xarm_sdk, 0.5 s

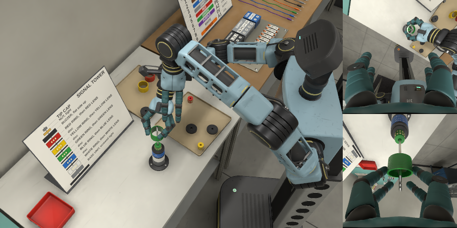R 536 43 241, 18 62 -76, -96 28 0, 45, tips 19 -30 131, 19 31 131, -19 22 130, -19 -22 130. L 469 100 516, 0 0 -100, 0 -100 0, 112, tips 19 66 131, 19 -66 131, -19 -66 131, -19 66 131. Base. Camera 421 740 1331, 5 -58 -81, -100 -9 0
right.set_servo_cartesian([536.0, 43.4, 240.6, 179.8, 40.4, -106.4])
right.set_gripper_position(339)
right.move_thumb(18.7, -30.2, 131.1)
right.move_index(18.6, 30.6, 131.0)
right.move_middle(-18.6, 22.3, 129.9)
right.move_ring(-18.6, -22.2, 129.9)
left.set_servo_cartesian([468.8, 100.0, 515.5, 179.9, 0.1, 0.0])
left.set_gripper_position(850)
left.move_thumb(18.6, 66.1, 131.0)
left.move_index(18.6, -66.1, 131.0)
left.move_middle(-18.6, -66.1, 131.0)
left.move_ring(-18.6, 66.1, 131.0)
base.move(0.0, 0.0, 0.0)

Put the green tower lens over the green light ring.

right.set_servo_cartesian([535.7, 42.8, 152.2, 179.9, 40.4, -106.4])
right.set_gripper_position(229)
right.move_thumb(18.7, -24.9, 130.4)
right.move_index(18.6, 22.8, 129.6)
right.move_middle(-18.6, 22.9, 129.9)
right.move_ring(-18.6, -22.8, 130.3)
left.set_servo_cartesian([468.8, 99.9, 515.5, 179.9, 0.1, 0.0])
